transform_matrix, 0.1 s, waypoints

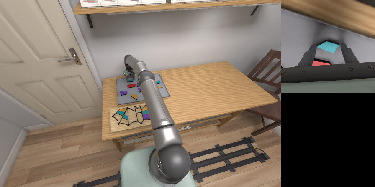R 766 45 23, 0 0 -100, 34 -94 0, 61. Base. Head -14 50. Camera 8 132 726, 62 -15 -77, -23 -97 0
matrix: 0.939 0.345 -0.004 0.766 0.345 -0.939 -0.001 0.045 -0.004 0.000 -1.000 0.023; gripper: 0.061
base: 0.000 0.000 0.000
head: -0.237 0.876

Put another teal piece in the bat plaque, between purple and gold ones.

matrix: 0.942 0.337 0.000 0.766 0.337 -0.942 -0.001 0.045 0.000 0.001 -1.000 0.023; gripper: 0.021
head: -0.250 0.875
